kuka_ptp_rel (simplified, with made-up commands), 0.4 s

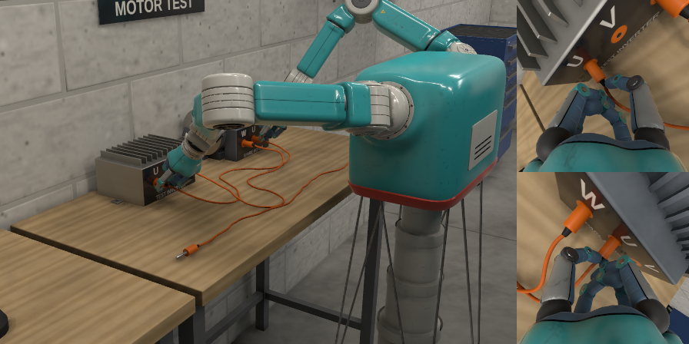R joints 124 24 -135 98 78 -30 -166, 540 -86 55, 52 4 -86, 7 -100 0, 0, tips 0 -11 116, -12 0 96, 0 2 116, 17 0 76. L joints 77 85 -91 119 -131 48 -15, 506 378 55, 61 2 -79, 5 -100 1, 30, tips 0 13 120, -12 0 96, 0 -30 123, 17 0 76. Torso joints 422. Base. Camera -494 1421 600, 54 -77 -34, -82 -58 1

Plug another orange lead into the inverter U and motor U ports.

R: PTP_REL {A1 1.64, A2 0.81, A3 0.34, A4 5.02, A5 -5.15, A6 -1.19, A7 6.59}
R: GRIP(0.0)
L: PTP_REL {A1 0.01, A2 0.44, A3 0.10, A4 0.78, A5 -0.37, A6 0.27, A7 0.41}
L: GRIP(29.8)
